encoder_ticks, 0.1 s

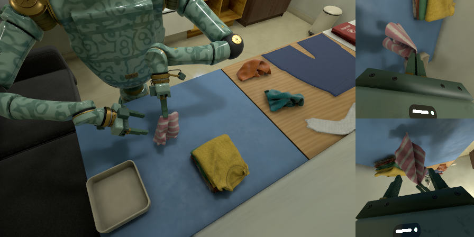R joints 62 44 -82 112 95 -40 -20, 411 -17 169, 9 80 -60, -99 10 -3, 70. L joints 71 32 -88 132 67 -114 34, 417 73 197, 60 -11 -79, 78 -12 61, 2. Torso joints 382. Base. Camera 795 -32 746, -52 22 -83, 36 93 2
2759,2549,1111,3324,3130,1594,1825,70,2854,2416,1042,3550,2809,753,2437,2,382,0,0,2048

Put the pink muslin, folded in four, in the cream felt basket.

2754,2539,1117,3301,3171,1594,1784,74,2857,2392,1041,3536,2842,695,2514,0,382,0,0,2048
